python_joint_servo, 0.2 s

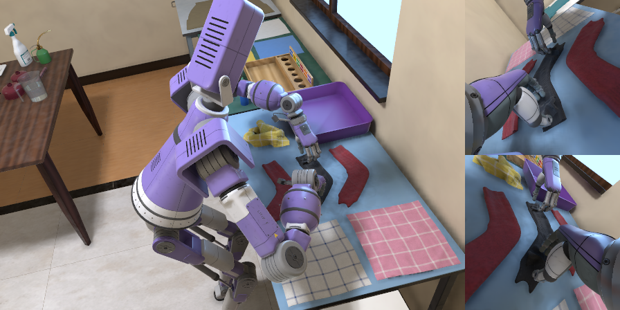R joints 57 50 -59 130 40 -61 15, 373 -68 798, 0 -1 -100, 60 80 -1, 45, tips 15 17 124, 21 76 125, 4 77 125, -12 77 122. L joints 59 58 -50 114 77 -55 -35, 423 155 798, 5 1 -100, -28 96 0, 45, tips 15 -17 124, 21 -77 125, 4 -77 125, -12 -77 122. Torso joints 404. Base. Camera 80 -982 1876, 3 75 -66, 98 -16 -13
right.servo_j([0.991, 0.871, -1.023, 2.268, 0.706, -1.064, 0.264])
right.gripper.move(0.045)
right.move_thumb(0.015, 0.017, 0.124)
right.move_index(0.021, 0.076, 0.125)
right.move_middle(0.004, 0.077, 0.125)
right.move_ring(-0.012, 0.077, 0.122)
left.servo_j([1.024, 1.014, -0.871, 1.992, 1.337, -0.958, -0.606])
left.gripper.move(0.045)
left.move_thumb(0.015, -0.017, 0.124)
left.move_index(0.021, -0.077, 0.125)
left.move_middle(0.004, -0.077, 0.125)
left.move_ring(-0.012, -0.077, 0.122)
torso.move(0.404)
base.move(0.000, 0.000, 0.000)

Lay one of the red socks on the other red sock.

right.servo_j([1.041, 0.867, -0.999, 2.281, 0.765, -1.110, 0.263])
right.gripper.move(0.043)
right.move_thumb(0.015, 0.018, 0.124)
right.move_index(0.021, 0.077, 0.125)
right.move_ring(-0.012, 0.076, 0.122)
left.servo_j([1.071, 1.007, -0.854, 1.995, 1.362, -1.011, -0.589])
left.gripper.move(0.044)
left.move_thumb(0.015, -0.018, 0.124)
left.move_index(0.021, -0.075, 0.125)
left.move_middle(0.004, -0.076, 0.125)
